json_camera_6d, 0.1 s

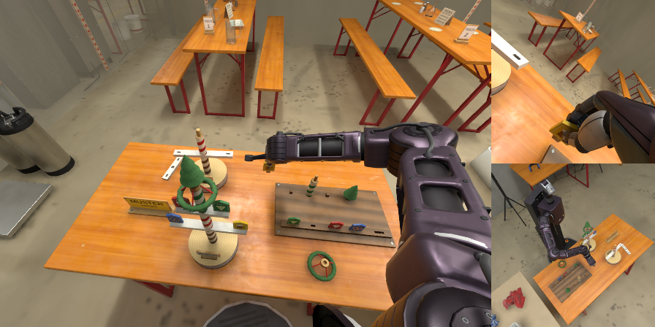R 82 4 698, 1 64 77, 8 -76 64, 1, tips 12 33 104, 20 46 105, 5 47 105, -9 35 47, -18 35 43. Base. Head -13 50. Camera 702, 0 -65 -76
{"arm": {"position": [0.082, 0.004, 0.698], "rotation": [-0.996, -0.058, 0.063, 0.085, -0.765, 0.639], "gripper": 0.001, "thumb": [0.012, 0.033, 0.104], "index": [0.020, 0.046, 0.105], "middle": [0.005, 0.047, 0.105], "ring": [-0.009, 0.035, 0.047], "little": [-0.018, 0.035, 0.043]}, "base": [0.000, 0.000, 0.000], "head": [-0.234, 0.866]}

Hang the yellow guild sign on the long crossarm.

{"arm": {"position": [0.033, -0.031, 0.698], "rotation": [-0.996, -0.058, 0.061, 0.084, -0.767, 0.636], "gripper": 0.000, "thumb": [0.014, 0.046, 0.099], "index": [0.018, 0.038, 0.102], "middle": [0.004, 0.041, 0.102], "ring": [-0.009, 0.035, 0.047], "little": [-0.018, 0.035, 0.043]}, "base": [0.000, 0.000, 0.000], "head": [-0.234, 0.866]}
